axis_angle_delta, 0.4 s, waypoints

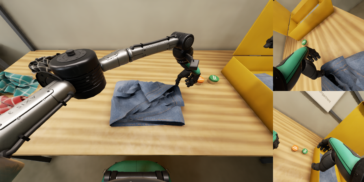R 448 -454 1107, 20 -4 -98, 96 -18 20, 60, tips 15 10 125, 21 84 126, 4 84 126, -12 84 122, -28 87 109. L 489 -234 914, 0 13 -99, -7 99 13, 44, tips 14 -17 125, 21 -76 125, 4 -76 126, -13 -77 122, -27 -79 109. Base. Head 0 42. Camera 145 -1 1272, 64 0 -77, 0 -100 0

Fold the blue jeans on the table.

right position: 0.0 0.0 0.1; gripper: 6.0; thumb: 0.0 0.0 0.0; index: 0.0 0.0 0.0; middle: 0.0 0.0 0.0; ring: 0.0 0.0 0.0; little: 0.0 0.0 0.0
left position: -0.2 1.0 5.1; rotation: -0.42 -0.06 0.91 10.2; gripper: 5.3; thumb: 0.1 0.5 0.0; index: 0.0 -0.5 0.0; middle: 0.0 -0.5 0.0; ring: 0.0 -0.5 0.0; little: 0.0 -0.4 0.0
base: 0.0 0.0 0.0
